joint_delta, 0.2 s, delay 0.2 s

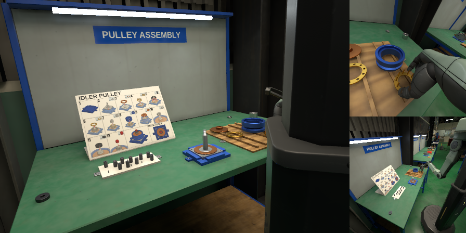R joints 3 9 97 12 -67 9, 655 48 44, 4 29 -96, 99 -12 1, 42, tips 19 13 149, 19 97 150, 8 52 86, -13 49 76. Torso joints 736. Base. Camera -360 150 352, 91 34 -23, 33 -94 -7

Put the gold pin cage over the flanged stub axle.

R477487579480441536485t501509499i501492499m500500494r500501495 B500500500
